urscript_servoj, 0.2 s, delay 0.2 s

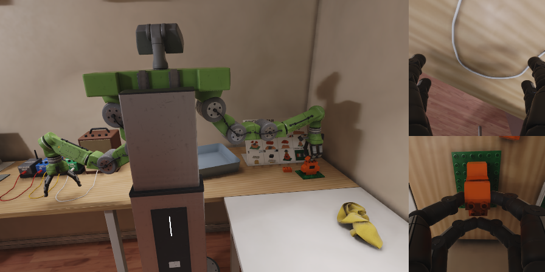R joints 78 40 33 32 133 129 53, 208 -780 111, 1 -4 -100, 100 5 1, 24, tips 19 -19 146, 18 21 146, -18 5 140, -18 -5 141. L joints 79 -23 72 66 65 -154 107, 155 567 65, 0 0 -100, 51 -86 0, 126, tips 18 74 147, 18 -74 147, -18 -74 147, -18 74 147. Torso joints 670. Base. Camera -912 -102 673, 94 -6 -33, -8 -100 -4
servoj([1.3541, 0.7062, 0.5782, 0.5576, 2.3300, 2.2531, 0.9298]) # right
rq_move(206) # right
set_thumb([0.019, -0.019, 0.146]) # right
set_index([0.018, 0.021, 0.146]) # right
set_middle([-0.018, 0.005, 0.140]) # right
set_ring([-0.018, -0.005, 0.141]) # right
servoj([1.3707, -0.3996, 1.2595, 1.1470, 1.1317, -2.6835, 1.8686]) # left
rq_move(0) # left
set_thumb([0.018, 0.074, 0.147]) # left
set_index([0.018, -0.074, 0.147]) # left
set_middle([-0.018, -0.074, 0.147]) # left
set_ring([-0.018, 0.074, 0.147]) # left
set_torso([0.670])
set_base([0.000, 0.000, 0.0000])

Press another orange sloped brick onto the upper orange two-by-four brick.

servoj([1.3556, 0.7021, 0.5660, 0.5659, 2.3437, 2.2369, 0.9401]) # right
rq_move(236) # right
set_thumb([0.019, 0.014, 0.129]) # right
set_index([0.018, -0.027, 0.113]) # right
set_middle([-0.018, -0.024, 0.121]) # right
set_ring([-0.018, 0.024, 0.121]) # right
set_base([0.000, 0.000, 0.0001])
